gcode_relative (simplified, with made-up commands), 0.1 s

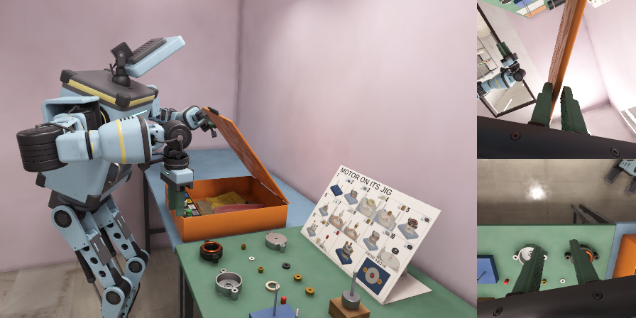R 424 -455 245, 0 -1 -100, -64 77 0, 36. L 426 201 365, 46 -89 1, 71 37 60, 13. Base. Camera 660 -1285 642, -8 96 -28, 99 10 5

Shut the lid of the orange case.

T2 G91 G1 X-6.5 Y-3.1 Z-6.0 A0.8 B-1.4 C0.0 S12.9
